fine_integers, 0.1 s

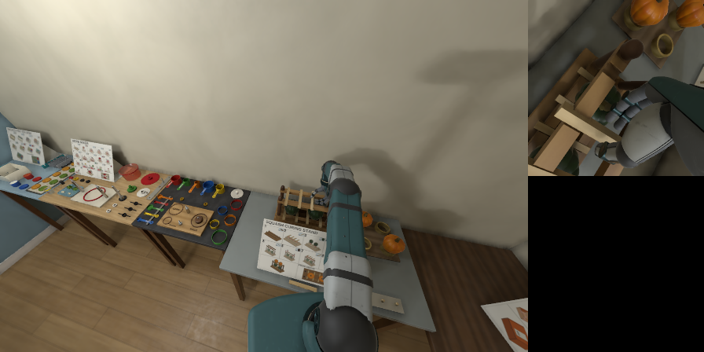R 668 -186 221, 12 60 -79, -43 -69 -58, 30, tips 16 23 125, 24 69 126, 6 68 125. Base. Camera 23 166 1033, 73 -6 -68, -8 -100 0
66847,-18641,22110,-24162,6016,404,2983,1564,2339,12454,2436,6850,12565,643,6795,12527,0,0,0

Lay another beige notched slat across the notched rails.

66853,-18589,22158,-24160,6016,404,2740,1472,2556,12456,2335,6776,12575,643,6746,12519,1,0,3
